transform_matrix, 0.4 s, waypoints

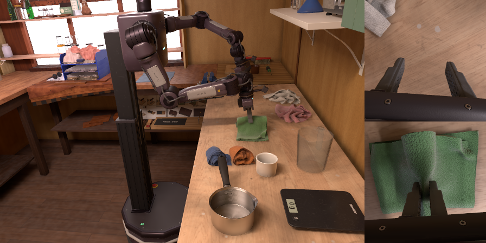R 558 -165 950, 17 1 -98, -6 -100 -2, 11. L 582 224 1012, 31 0 -95, -55 -82 -17, 60. Base. Camera 404 -1392 1514, -13 90 -42, 99 11 -7
right matrix: 0.983 -0.063 0.172 0.558 -0.066 -0.998 0.010 -0.165 0.171 -0.021 -0.985 0.950; gripper: 0.011
left matrix: 0.777 -0.551 0.306 0.582 -0.577 -0.817 -0.003 0.224 0.251 -0.174 -0.952 1.012; gripper: 0.060
base: 0.000 0.000 0.000

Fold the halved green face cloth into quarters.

right matrix: 0.932 -0.214 0.292 0.557 -0.227 -0.974 0.010 -0.167 0.282 -0.076 -0.956 0.992; gripper: 0.006
left matrix: 0.777 -0.551 0.306 0.582 -0.578 -0.816 -0.003 0.224 0.251 -0.174 -0.952 1.012
